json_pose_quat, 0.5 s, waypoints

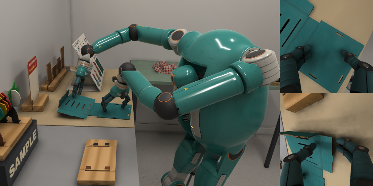R 515 -417 32, 35 31 -88, -31 -85 -42, 52, tips 0 -35 145, 12 34 147, -12 34 146. L 361 -242 22, 8 -44 -90, -100 -7 -5, 79, tips 0 48 145, 12 -47 147, -12 -48 146. Base. Camera 714 786 528, -40 -84 -37, -91 40 7
{"right": {"position": [0.515, -0.417, 0.032], "rotation": [0.192, -0.951, 0.190, -0.147], "gripper": 0.052, "thumb": [0.000, -0.035, 0.145], "index": [0.012, 0.034, 0.147], "middle": [-0.012, 0.034, 0.146]}, "left": {"position": [0.361, -0.242, 0.022], "rotation": [0.135, 0.709, -0.667, 0.184], "gripper": 0.079, "thumb": [0.000, 0.048, 0.145], "index": [0.012, -0.047, 0.147], "middle": [-0.012, -0.048, 0.146]}, "base": [0.000, 0.000, 0.000]}

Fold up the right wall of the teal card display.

{"right": {"position": [0.522, -0.400, 0.028], "rotation": [0.115, -0.965, 0.198, -0.129], "gripper": 0.053}, "left": {"position": [0.362, -0.242, 0.004], "rotation": [0.127, 0.711, -0.667, 0.182], "gripper": 0.086, "thumb": [0.000, 0.054, 0.146], "index": [0.012, -0.048, 0.147], "middle": [-0.012, -0.051, 0.147]}}
